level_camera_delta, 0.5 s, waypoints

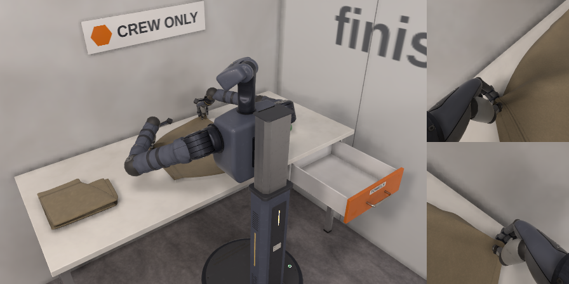R -114 1060 2067, 0 100 0, -55 0 83, 0, tips 17 46 121, 20 60 126, 4 56 125, -12 53 122, -28 55 110. L -384 1061 1745, 0 100 1, 55 1 -84, 0, tips 15 -47 120, 18 -62 126, 4 -57 124, -13 -54 122, -28 -56 110. Base. Camera 1877, -2 51 86, 100 4 0

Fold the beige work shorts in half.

R503482497500499500500t504531480i500473488m501489495l500500500 L500490498499498499500t505470481i502527489m501510496r500500500l500500500 B500500501
